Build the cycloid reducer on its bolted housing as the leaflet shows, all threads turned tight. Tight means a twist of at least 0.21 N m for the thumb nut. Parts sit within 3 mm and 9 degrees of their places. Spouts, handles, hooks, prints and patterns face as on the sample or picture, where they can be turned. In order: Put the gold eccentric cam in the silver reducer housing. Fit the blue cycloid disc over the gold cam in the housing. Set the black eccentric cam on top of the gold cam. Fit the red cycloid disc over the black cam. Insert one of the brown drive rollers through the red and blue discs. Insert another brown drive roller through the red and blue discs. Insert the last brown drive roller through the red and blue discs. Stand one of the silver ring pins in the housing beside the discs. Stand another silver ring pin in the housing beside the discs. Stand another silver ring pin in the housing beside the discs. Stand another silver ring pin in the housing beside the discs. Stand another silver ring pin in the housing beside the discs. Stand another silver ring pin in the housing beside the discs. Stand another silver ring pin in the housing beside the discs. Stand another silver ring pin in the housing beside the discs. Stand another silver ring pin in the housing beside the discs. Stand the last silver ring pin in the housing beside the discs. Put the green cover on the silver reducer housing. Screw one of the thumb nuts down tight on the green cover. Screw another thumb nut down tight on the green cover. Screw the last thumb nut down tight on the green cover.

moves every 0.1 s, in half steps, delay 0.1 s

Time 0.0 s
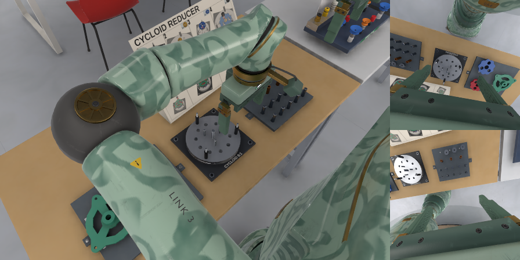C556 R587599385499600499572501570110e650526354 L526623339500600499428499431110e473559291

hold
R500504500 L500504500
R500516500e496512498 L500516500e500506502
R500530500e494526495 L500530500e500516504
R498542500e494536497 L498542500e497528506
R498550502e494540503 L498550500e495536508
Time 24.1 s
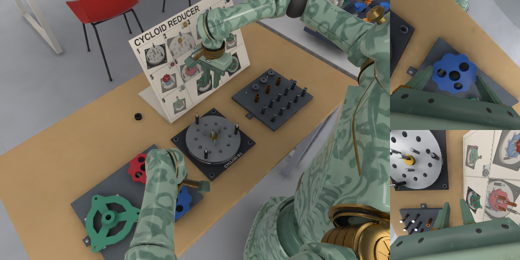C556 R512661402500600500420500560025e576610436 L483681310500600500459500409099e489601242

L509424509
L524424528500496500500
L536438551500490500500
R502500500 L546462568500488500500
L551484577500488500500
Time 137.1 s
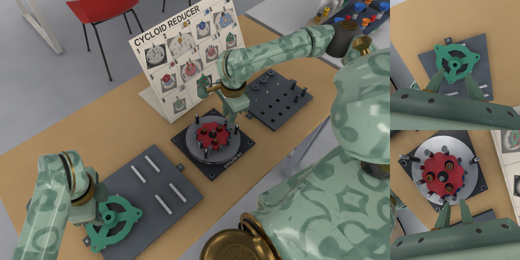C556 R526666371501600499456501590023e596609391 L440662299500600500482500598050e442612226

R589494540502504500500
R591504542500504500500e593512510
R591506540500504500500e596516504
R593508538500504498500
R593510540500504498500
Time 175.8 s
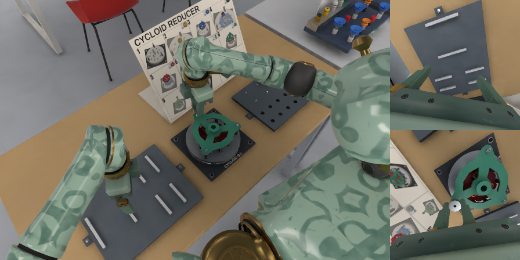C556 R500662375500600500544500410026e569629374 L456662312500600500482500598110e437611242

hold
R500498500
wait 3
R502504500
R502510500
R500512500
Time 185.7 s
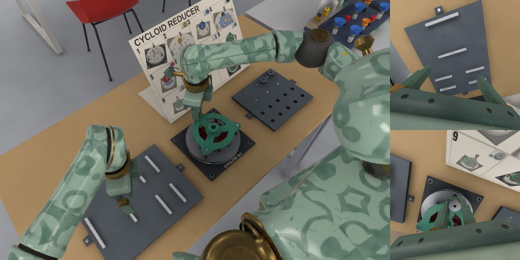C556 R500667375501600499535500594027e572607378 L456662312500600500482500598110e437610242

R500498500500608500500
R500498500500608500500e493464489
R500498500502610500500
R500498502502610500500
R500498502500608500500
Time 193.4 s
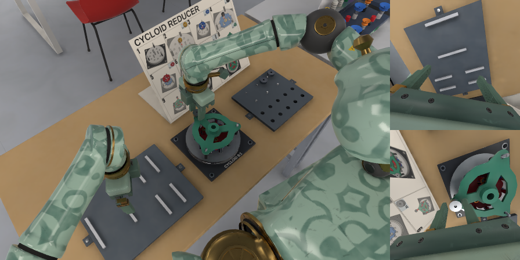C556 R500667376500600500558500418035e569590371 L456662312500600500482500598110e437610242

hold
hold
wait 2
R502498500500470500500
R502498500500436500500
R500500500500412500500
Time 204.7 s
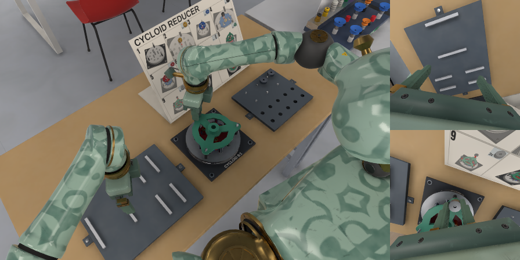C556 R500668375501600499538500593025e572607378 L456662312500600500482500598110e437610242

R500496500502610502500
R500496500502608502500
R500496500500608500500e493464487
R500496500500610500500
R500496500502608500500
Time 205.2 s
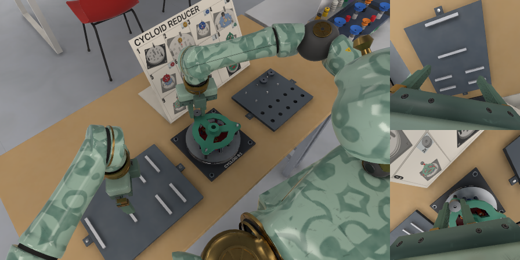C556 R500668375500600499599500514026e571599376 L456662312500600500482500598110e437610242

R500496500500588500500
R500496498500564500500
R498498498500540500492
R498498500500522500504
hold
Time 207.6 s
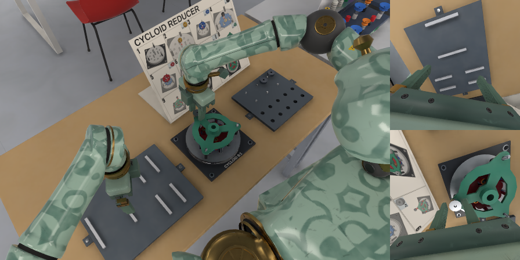C556 R500667375500600499562500421036e569591372 L456662312500600500482500598110e437610242

R540476528502454500500e540482526
R560486545502430498500
R572494552500420498500
R573502555498416500500
R575506555498414500500
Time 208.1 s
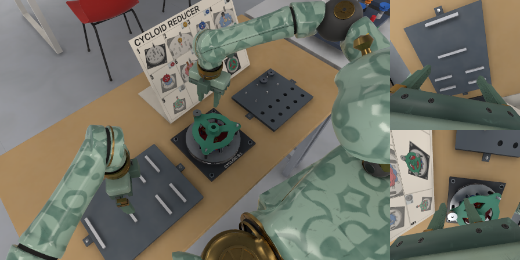C556 R511662384500600501591500458042e582589381 L456662312500600500482500598110e437610242

R575508555500414498500
R574512553502414498500
R574514553500414498500
R575516555500414498500
R575516555500414498500
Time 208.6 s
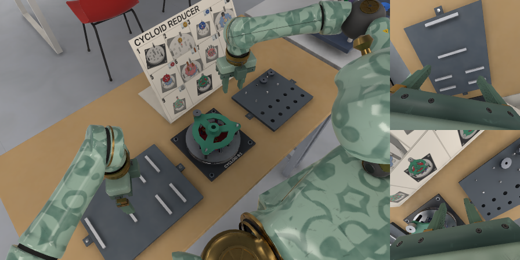C556 R531664400500600500592500539042e603598392 L456662312500600500482500598110e437610242

R573516555500414498500
R573516555500414500500
R573516555500414500500
R572518552500416498500
R568522548500418498500
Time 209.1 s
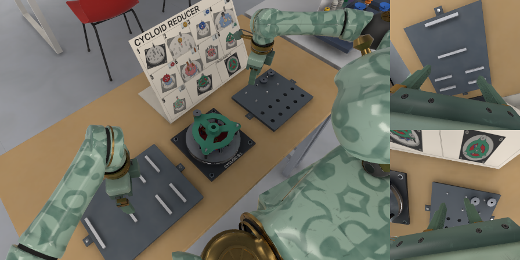C556 R552669416499600500534500594042e621609395 L456662312500600500482500598110e437610242

R551526535500438498500
R526530518502470498500
R508526505
R500512500500500500500
hold
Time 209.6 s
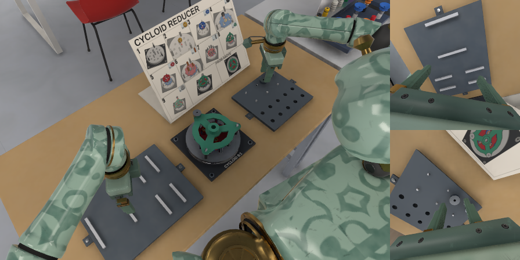C556 R563676424500600500490500599042e629616394 L456662312500600500482500598110e437610242

hold
hold
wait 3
R500506498
R500514498
R500520498
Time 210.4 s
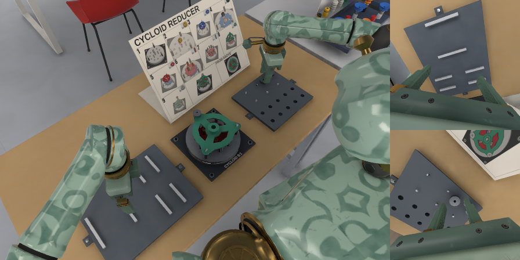C556 R562677424500600500490500600042e628617394 L456662312500600500482500598110e437610242

R500520500
R500518500
R500514500500500500480
hold
R500502498
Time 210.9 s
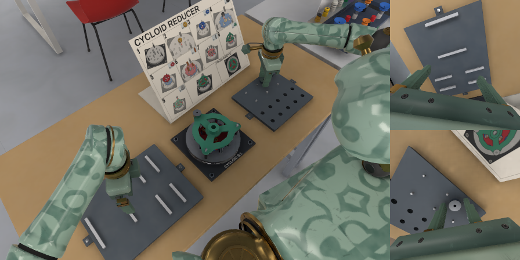C556 R562682424500600500490500600027e628620394 L456662312500600500482500598110e437610242

hold
R500498498
R500484498500500500495
R500466498
R495440492
R486422481500494500500
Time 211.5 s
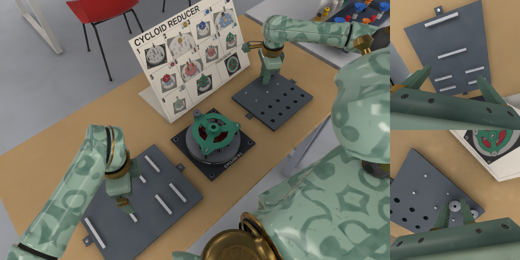C556 R562679424500600500490500600025e628618394 L456662312500600500482500598110e437610242

R475432464500466500500
R464454449500436500500
R455474436498420500500
R448486427498414500500
R443490423500414500500
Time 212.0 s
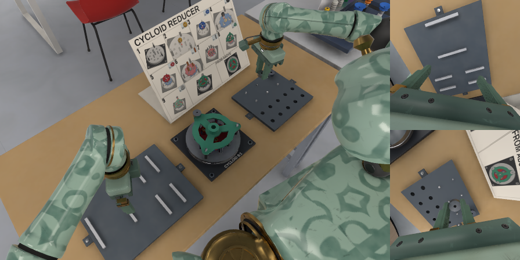C556 R555664413500600500450500587025e625612395 L456662312500600500482500598110e437610242

R443490421500414500500
R443492419500414500500
R443492421500414500500
R445492421498414500500
R445492421498414500500
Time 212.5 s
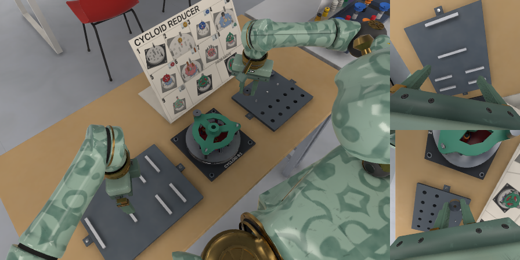C556 R539662391500600501402500521025e611614394 L456662312500600500482500598110e437610242

R445494421500414500500
R443496421500414500500
R443496421500414500500
R445496421500416502500
R445498421500416502500
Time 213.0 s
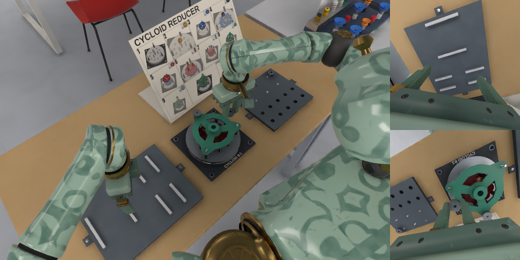C556 R524661369501600500419501441025e592618389 L456662312500600500482500598110e437610242

R445498421500414500500
R445500421500414500500e426530451
R448500425498420500500e432532450
R465506447500444500500
R481510470500468502500
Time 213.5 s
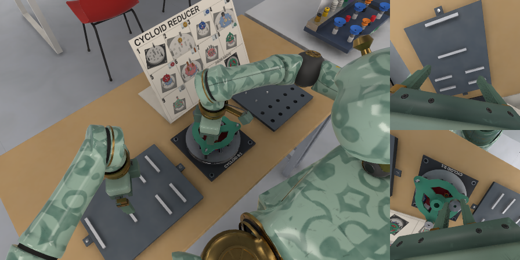C556 R509661347501600500487500401025e572625377 L456662312500600500482500598110e437611242

R493506487500486502500
hold
R500500500500500500500
hold
hold
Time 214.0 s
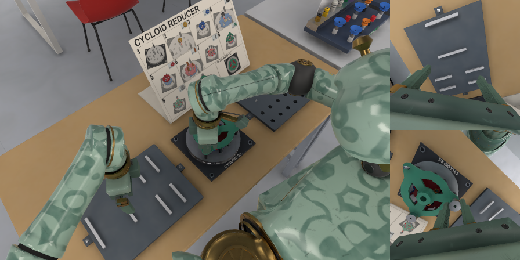C556 R506662343500600500502500400025e569628374 L456662312500600500482500598110e437611242

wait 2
R502506500
R504512500498500500500
R504512500
R502512500
R502514498
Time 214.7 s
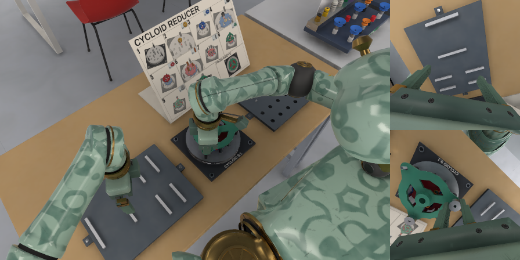C556 R506664343500600499502499400025e569630374 L456662312500600500482500598110e437611242

R502514498
R502508498
R502506498
hold
hold
R502506498500530498500
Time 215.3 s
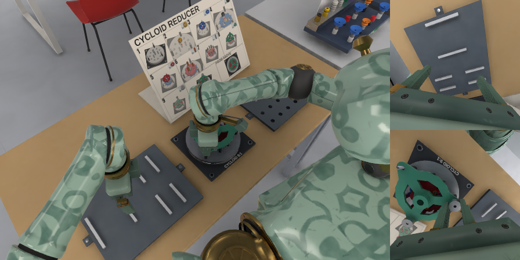C556 R506666343500600499502499400025e569631374 L456662312500600500482500598110e437611242

R502506498500562498500
R502506498500586500500e503478508
R502506498500602498500
R502506500500608498500
R502504500500610498500
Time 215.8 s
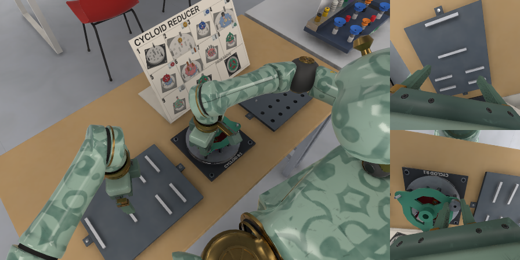C556 R506667343500600500444500417025e570625376 L456662312500600500482500598110e437611242

R502504500500612498500e501466506
R502504500500612500500
R502504500500610500500
R502504500500610498500
R502504500500610498500
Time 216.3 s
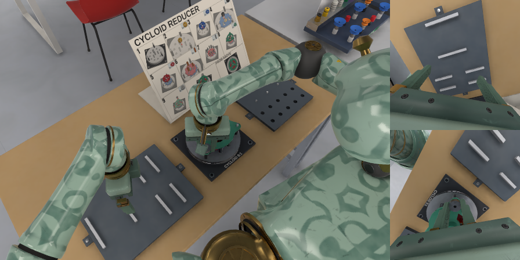C556 R506667343500600499400500507025e571614377 L456662312500600500482500598110e437611242

R502504500500610498500
R502504500500610498500
R502504500500610498500
R502504500500612498500
R502502500500612500500
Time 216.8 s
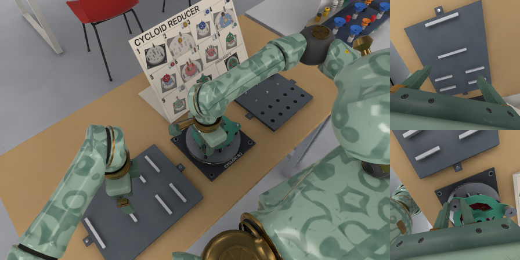C556 R506667343500600499455500590025e570602376 L456662312500600500482500598110e437611242

R502502500500610500500
R502502500500610498500
R502502500500610498500
R502502500500610500500
R502502498500610500500
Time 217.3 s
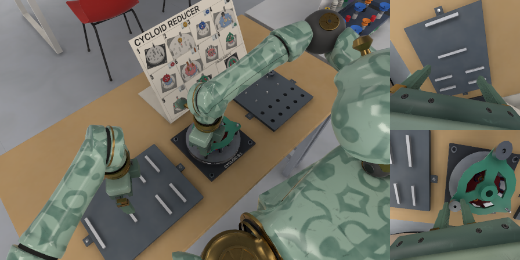C556 R506667343500600499556500583025e569590372 L456662312500600500482500598110e437611242

R502502498500610498500e496468480
R502502498500610498500e495482486
R502502498500608500500
R502500498500608500500
R502500498500606498500
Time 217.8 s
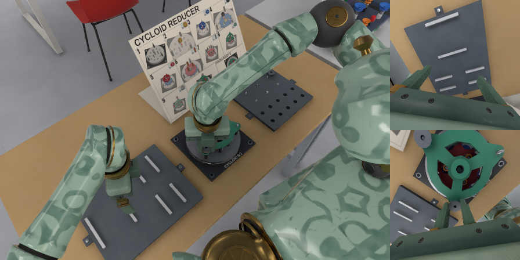C556 R506667343500600500600500493025e568582367 L456662312500600500482500598110e437611242

R502500498500592498500
R500500500500574500510e489470463
R500500500500548500500e491472465
R500500500500524500500e492482473
hold
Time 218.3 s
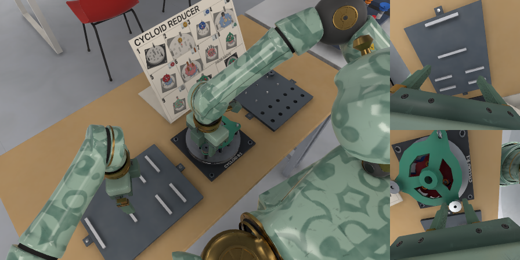C556 R506667343500600499566499425035e566573357 L456662312500600500482500598110e437610242

hold
R502498500
hold
hold
hold
